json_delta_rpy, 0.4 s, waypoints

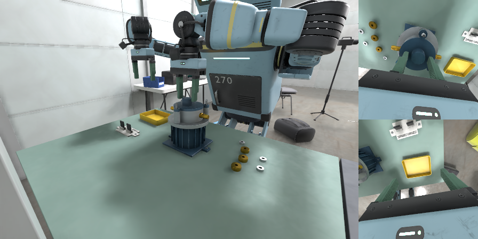R 429 -296 223, 0 0 -100, 0 -100 0, 110. L 484 -1 184, 1 -1 -100, 0 -100 1, 50. Base. Camera 915 335 311, -71 -61 -36, -65 76 -1

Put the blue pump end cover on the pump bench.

{"right": {"position": {"x": 0.1, "y": 0.0, "z": -0.7}}, "left": {"position": {"x": 0.3, "y": 0.2, "z": -14.1}}, "base": {"forward": 0.0, "left": -0.1, "turn_left": 0.0}}
